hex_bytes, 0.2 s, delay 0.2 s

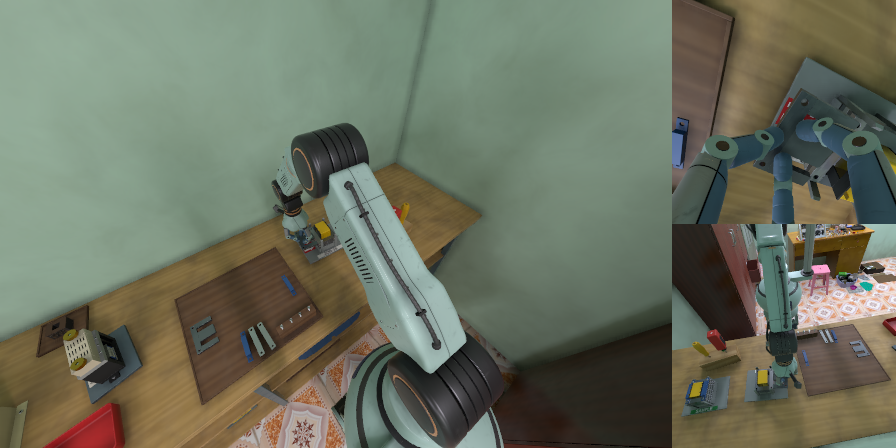R -141 680 556, 4 100 3, 89 -5 45, 19, tips 0 -9 146, 18 10 147, -20 11 147. Base. Camera 768, 0 73 68, 100 0 0

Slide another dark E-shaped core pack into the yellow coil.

80B81D7FC800800800F7B800800800800800800800800800800800800
